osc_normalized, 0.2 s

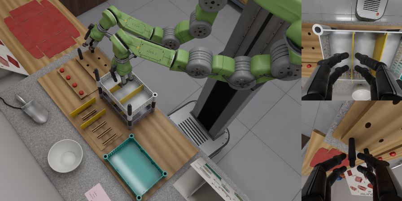R 507 -575 111, 44 -37 -82, 65 76 0, 26, tips 18 -21 147, 18 21 147, -18 21 147, -18 -21 146. L 512 -229 193, 7 0 -100, -12 99 0, 13, tips 18 15 146, 18 -15 146, -18 -15 146, -18 15 147. Base. Camera 822 337 1184, -32 -36 -88, -82 57 6

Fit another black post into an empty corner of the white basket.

[0.000, 0.000, 0.000, 0.000, 0.000, 0.000, 0.75, 0.000, 0.020, 0.000, 0.000, -0.009, 0.000, 0.000, -0.019, 0.000, 0.000, 0.009, 0.000, -0.024, 0.055, 0.190, -0.013, 0.002, 0.161, 0.78, 0.000, 0.000, 0.000, 0.000, 0.000, 0.000, 0.000, 0.000, 0.000, 0.000, 0.000, 0.000, 0.000, 0.000, 0.000]
